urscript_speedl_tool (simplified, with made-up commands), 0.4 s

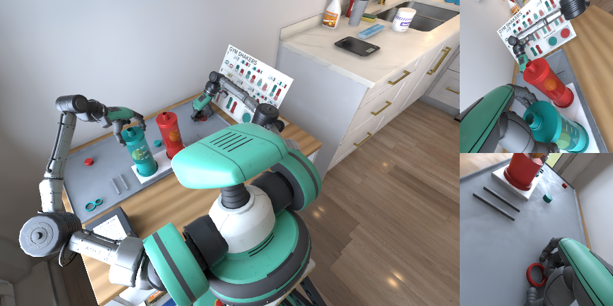R -151 784 913, 0 100 0, -86 0 -51, 30, tips 16 16 107, 16 78 108, 7 43 74, -10 41 66, -22 39 59. L -355 571 590, 0 100 2, -59 2 -81, 70, tips 23 -3 124, 22 -89 125, 4 -88 124, -10 -42 56, -22 -41 51. Base. Camera 786, -1 75 66, 100 2 0

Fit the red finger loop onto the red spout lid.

right: speedl(in_tool([0.000, 0.000, 0.000, 0.00, 0.00, 0.00]), a=5)
right: rq_move(204)
right: set_thumb([0.003, 0.013, -0.003])
right: set_index([0.004, -0.011, -0.003])
right: set_middle([0.000, 0.000, -0.008])
right: set_ring([0.000, 0.000, -0.008])
right: set_little([0.000, 0.003, -0.003])
left: speedl(in_tool([0.000, 0.000, 0.000, 0.00, 0.00, 0.00]), a=5)
left: rq_move(108)
left: set_thumb([0.000, 0.000, 0.000])
left: set_index([0.000, 0.000, 0.000])
left: set_middle([0.000, 0.000, 0.000])
left: set_ring([0.000, 0.000, 0.000])
left: set_little([0.000, 0.000, 0.000])
set_base([0.000, 0.000, 0.000])
